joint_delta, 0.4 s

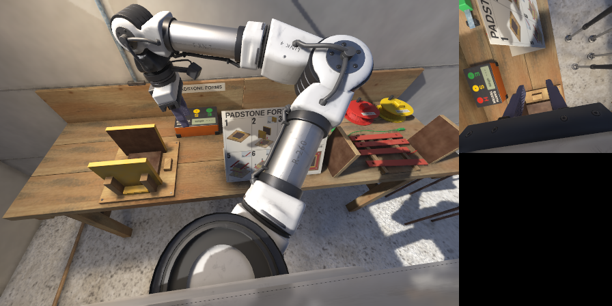R joints 45 115 -76 112 -66 104 161, 638 79 317, 0 -21 -98, -100 1 0, 41. Torso joints 664. Base. Camera 244 -9 648, 60 -7 -80, -11 -99 0

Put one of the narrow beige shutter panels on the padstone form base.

R500500500500500500501500 B515420499
